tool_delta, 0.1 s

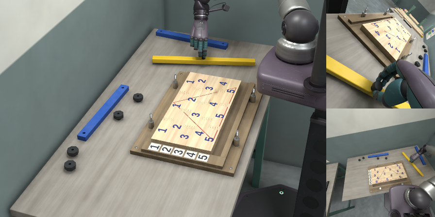R 148 1099 1919, 0 100 0, -11 0 -99, 17, tips 15 31 125, 21 65 126, 4 62 125, -10 40 66, -21 39 59. Base. Camera 1148, -1 59 81, 100 2 0

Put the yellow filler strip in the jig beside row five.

R500500463500500500485t502515495i499486496m500499500r500500500l500500500 B500500500
